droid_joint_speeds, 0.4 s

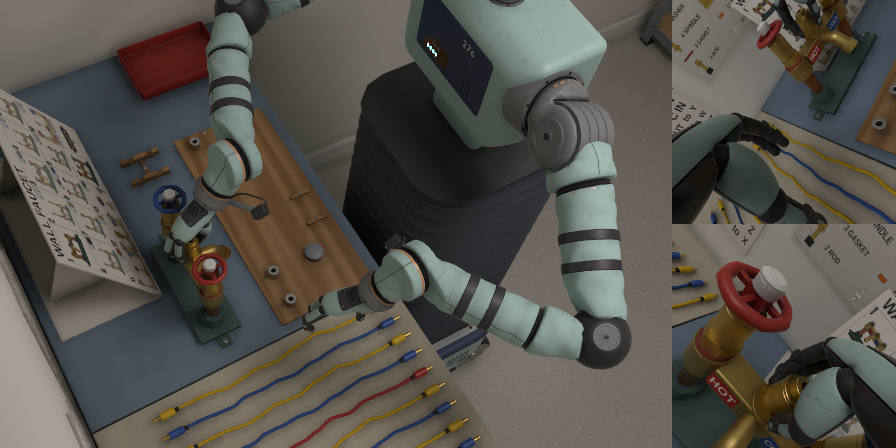R joints 72 23 -72 77 61 -79 92, 562 9 142, 0 1 -100, 99 11 0, 20, tips 3 23 103, 22 55 105, 5 58 105. L joints 26 67 -36 127 65 -74 61, 411 239 153, 0 0 -100, -94 33 0, 71, tips 13 2 105, 20 -81 105, 5 -81 105. Torso joints 343. Base. Camera 813 695 1458, -32 -40 -86, -86 50 9

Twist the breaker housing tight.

[0.00, 0.00, 0.00, 0.01, 0.00, -0.01, 0.01, 0.90, -0.030, -0.053, 0.022, 0.005, 0.021, 0.007, 0.002, 0.025, 0.010, -0.01, 0.01, 0.00, 0.00, 0.00, 0.01, 0.00, 0.12, 0.000, 0.000, 0.000, 0.000, 0.000, 0.000, 0.000, 0.000, 0.000, 0.000, 0.000, 0.000, 0.000]
